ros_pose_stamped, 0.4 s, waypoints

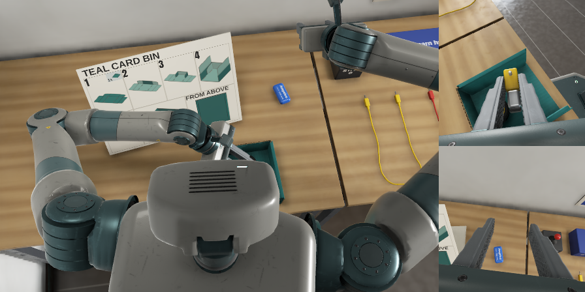R 620 -172 1200, 67 14 -73, 20 -98 0, 56. L 341 -64 931, -11 -67 -74, -99 15 0, 21. Base. Camera -34 -15 2096, 35 4 -94, 10 -99 0
right_pose: {position: {x: 0.6200, y: -0.1724, z: 1.2002}, orientation: {x: -0.925, y: -0.095, z: -0.365, w: 0.037}}
right_gripper: {position: 0.0561}
left_pose: {position: {x: 0.3411, y: -0.0641, z: 0.9310}, orientation: {x: 0.606, y: -0.708, z: 0.235, w: 0.277}}
left_gripper: {position: 0.0214}
base: {forward: 0.0000, left: 0.0000, turn_left: 0.000}

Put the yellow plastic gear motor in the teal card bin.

right_pose: {position: {x: 0.6199, y: -0.1726, z: 1.2002}, orientation: {x: -0.925, y: -0.095, z: -0.366, w: 0.037}}
left_pose: {position: {x: 0.3191, y: -0.0900, z: 0.8993}, orientation: {x: 0.604, y: -0.709, z: 0.233, w: 0.280}}
left_gripper: {position: 0.0120}
